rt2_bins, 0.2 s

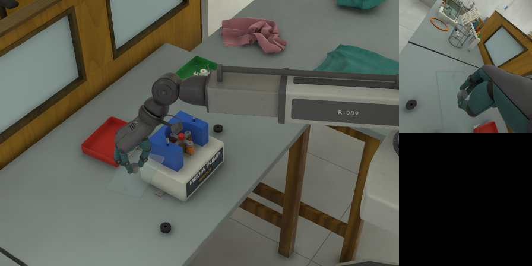R 666 364 186, 0 0 -100, 51 86 0, 14, tips 15 33 121, 24 63 123, 6 62 122, -8 28 65, -17 31 57. Base. Camera -139 1199 1337, 43 -60 -67, -82 -57 -2

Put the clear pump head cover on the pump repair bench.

0 128 141 115 127 128 132 254 128 128 128 128 128 128 128 128 128 128 129 127 128 128 128 128 128 128
